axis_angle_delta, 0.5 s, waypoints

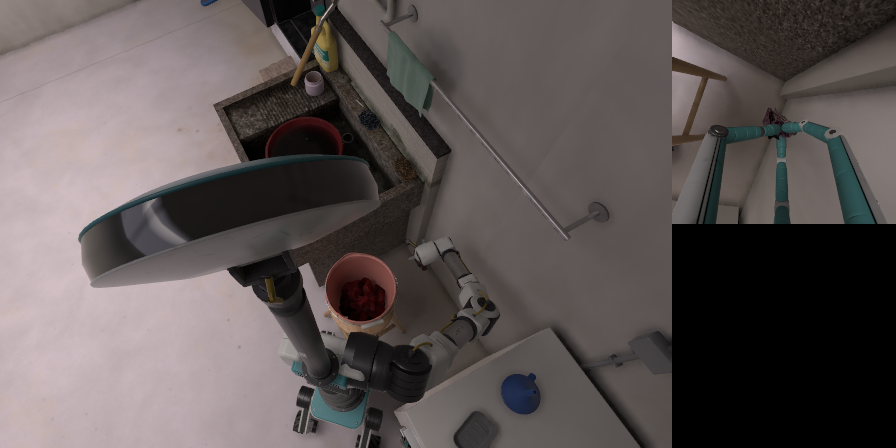R 643 -206 492, 37 4 -93, 58 -79 20, 3, tips 0 -12 195, 7 -1 198, -5 -2 199. Base. Camera -56 -149 2230, 39 19 -90, 27 -96 -9

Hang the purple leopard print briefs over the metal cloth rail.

position: -0.2 0.0 5.3; rotation: 0.09 0.99 -0.04 1.5; gripper: 6.5; thumb: 0.0 2.9 -1.3; index: -4.9 -2.3 -3.2; middle: 4.9 -2.4 -3.3
base: 0.0 0.0 0.0
